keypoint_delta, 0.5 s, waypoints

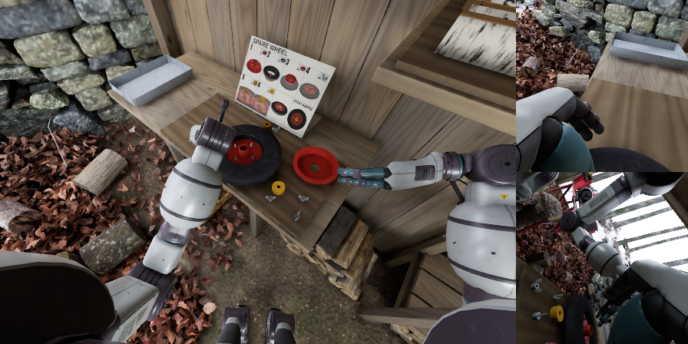R 294 477 315, -46 69 56, -89 -30 -35, 119, tips 21 -14 152, 30 130 154, 6 130 155. L -164 579 546, 26 80 54, 96 -15 -24, 92, tips 21 -2 153, 30 -114 155, 6 -115 154. Base. Head 5 56. Camera 1527, 0 83 56, 100 0 0

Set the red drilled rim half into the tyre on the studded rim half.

R500499500503500500502502500t500500500i500500500 L525476496496502500505500498t500500500i500499500m500500500 B500500500 E499500
